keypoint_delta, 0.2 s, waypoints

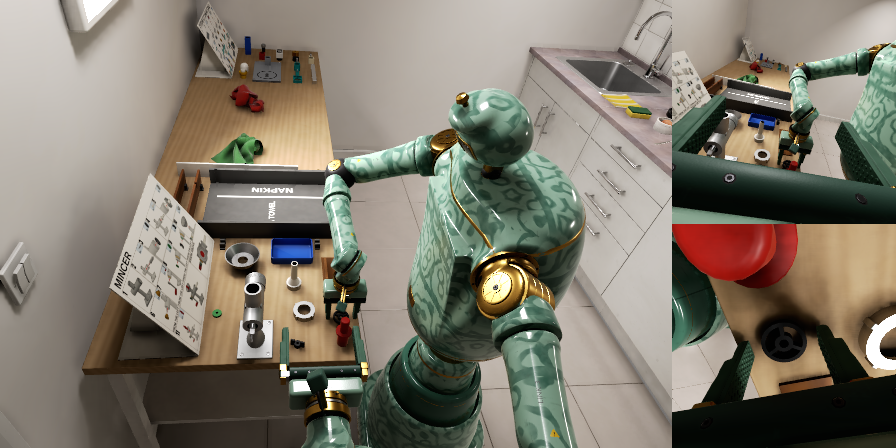R 97 993 784, 0 100 0, -100 0 -8, 64. L 28 647 463, -9 0 100, 100 0 9, 110. Base. Camera 1811, 5 65 76, 100 -8 0

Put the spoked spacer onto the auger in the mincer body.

R500500500459501497539501503 L500500500 B500500500
